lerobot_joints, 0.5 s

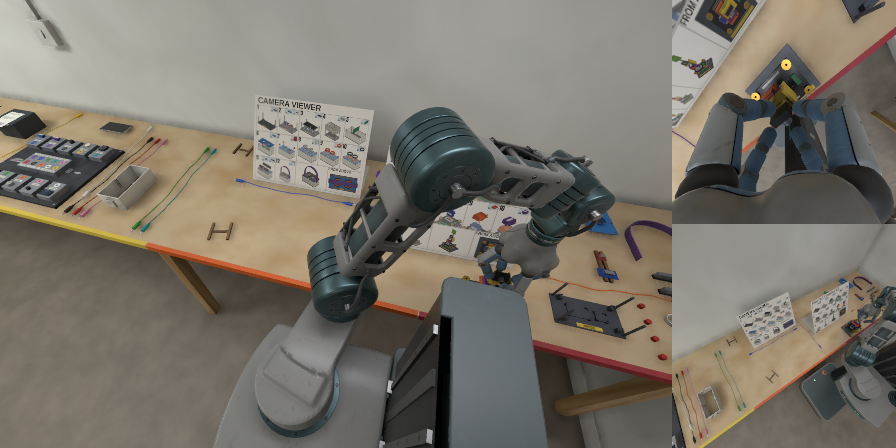R joints 104 50 18 101 -1 60 115, -323 -335 162, 0 -1 -100, -4 100 -1, 36, tips 0 -28 157, 29 0 157, 0 27 157, -28 0 157. Torso joints 583. Base. Head -74 50. Camera -40 89 750, 17 -61 -77, -96 -27 0
{"j1.pos": 103.6, "j2.pos": 50.4, "j3.pos": 18.0, "j4.pos": 101.5, "j5.pos": -1.3, "j6.pos": 60.0, "j7.pos": 114.7, "grip.pos": 22, "thumb_x.pos": 0.0, "thumb_y.pos": -27.7, "thumb_z.pos": 156.9, "index_x.pos": 28.7, "index_y.pos": 0.0, "index_z.pos": 157.1, "middle_x.pos": 0.0, "middle_y.pos": 27.1, "middle_z.pos": 156.6, "ring_x.pos": -28.4, "ring_y.pos": 0.0, "ring_z.pos": 156.8, "t1.pos": 582.7, "forward.pos": 0.0, "left.pos": 0.0, "turn_left.pos": 0.0, "pan.pos": -74.4, "tilt.pos": 50.3}

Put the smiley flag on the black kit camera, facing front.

{"j1.pos": 103.8, "j2.pos": 50.1, "j3.pos": 16.7, "j4.pos": 100.0, "j5.pos": -1.4, "j6.pos": 62.7, "j7.pos": 114.9, "grip.pos": 25, "thumb_x.pos": 0.0, "thumb_y.pos": -29.3, "thumb_z.pos": 157.0, "index_x.pos": 28.8, "index_y.pos": 0.0, "index_z.pos": 157.4, "middle_x.pos": 0.0, "middle_y.pos": 29.5, "middle_z.pos": 157.3, "ring_x.pos": -28.8, "ring_y.pos": 0.0, "ring_z.pos": 157.8, "t1.pos": 582.7, "forward.pos": 0.1, "left.pos": 0.0, "turn_left.pos": 0.0, "pan.pos": -74.4, "tilt.pos": 50.3}
